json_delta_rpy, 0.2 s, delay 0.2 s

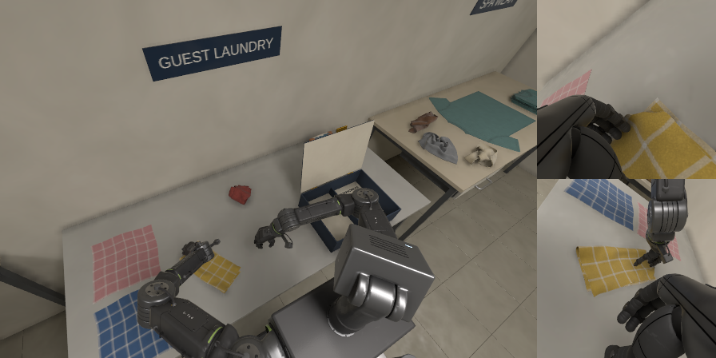R 414 -20 162, -5 -10 -99, 43 90 -11, 24, tips 13 21 105, 17 58 105, 4 57 106, -11 58 102, -23 59 91. L 581 249 18, 1 0 -100, -90 -44 -1, 61, tips 13 -3 105, 18 -76 105, 3 -77 105, -10 -77 102, -23 -78 91. Base. Camera 51 213 1116, 54 -33 -77, -47 -88 5

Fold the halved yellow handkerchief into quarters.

{"left": {"position": {"x": -0.7, "y": -0.1, "z": -0.6}, "grip": 0.74, "thumb": {"thumb_x": -0.1, "thumb_y": -2.0, "thumb_z": -0.1}, "index": {"index_x": 0.0, "index_y": 2.4, "index_z": 0.5}, "middle": {"middle_x": 0.0, "middle_y": 2.4, "middle_z": 0.0}, "ring": {"ring_x": 0.0, "ring_y": 3.1, "ring_z": 0.0}, "little": {"little_x": 0.0, "little_y": 4.1, "little_z": 0.2}}}
